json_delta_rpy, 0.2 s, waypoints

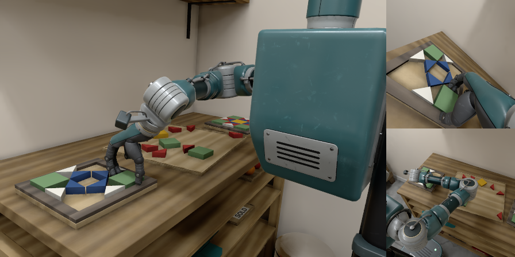R 426 116 39, 3 -3 -100, 99 15 2, 60, tips 15 8 124, 24 83 125, 7 83 126, -10 41 61, -21 40 55. Base. Camera -108 494 330, 64 -73 -26, -74 -67 5

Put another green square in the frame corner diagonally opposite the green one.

{"arm": {"position": {"x": 0.3, "y": 0.1, "z": 0.0}, "grip": 0.71, "thumb": {"thumb_x": 0.0, "thumb_y": -4.0, "thumb_z": 0.0}, "index": {"index_x": 0.0, "index_y": 5.0, "index_z": 0.0}, "middle": {"middle_x": 0.0, "middle_y": 6.0, "middle_z": 0.0}, "ring": {"ring_x": 0.0, "ring_y": 0.0, "ring_z": 2.0}, "little": {"little_x": 0.0, "little_y": 0.0, "little_z": 2.0}}, "base": {"forward": -0.1, "left": 0.0, "turn_left": 0.0}}
